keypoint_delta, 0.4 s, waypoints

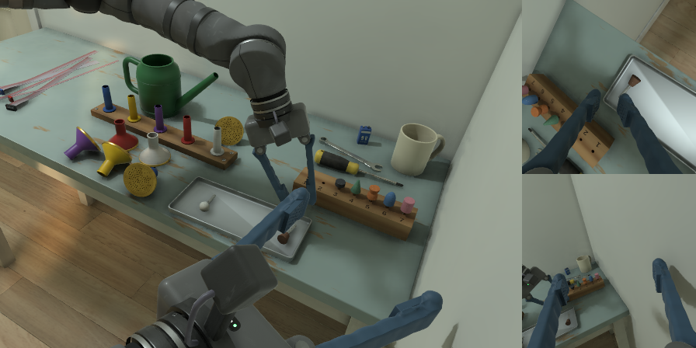R 98 263 227, 75 11 66, 66 4 -75, 124. L 102 477 532, 35 91 -23, -93 37 4, 26. Camera 1359, 5 63 78, 100 -7 0

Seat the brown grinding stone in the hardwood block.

R500500500500500500500500500 L507508428452504607456529566
